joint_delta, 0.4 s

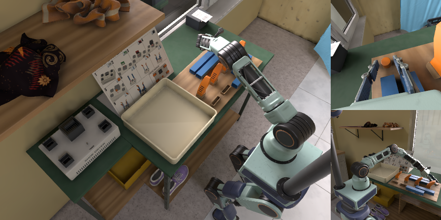R joints 11 70 -25 63 135 -41 106, 612 -480 34, 0 -81 -59, -100 0 1, 52. Torso joints 314. Base. Camera 101 635 1095, 36 -41 -84, -76 -66 0

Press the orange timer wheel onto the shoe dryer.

R501497501505500506502470 B500500500
